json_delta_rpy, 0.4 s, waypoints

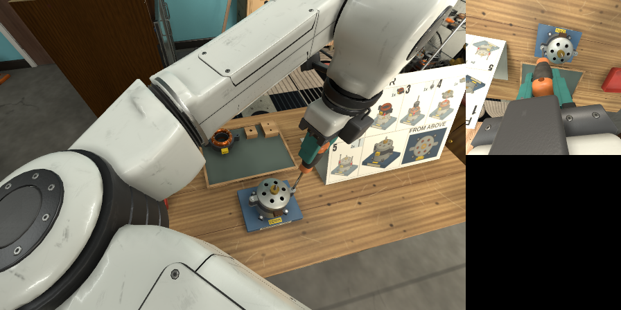R 702 -17 264, 2 0 -100, -38 92 0, 31. Base. Head -12 56. Camera 512 181 578, 55 -11 -83, -20 -98 0

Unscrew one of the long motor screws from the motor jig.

{"arm": {"position": {"x": -2.1, "y": 1.4, "z": -2.3}, "rotation": {"roll": 0.0, "pitch": 0.1, "yaw": 54.2}, "grip": 0.00}, "head": {"pan": 0.1, "tilt": 0.0}}
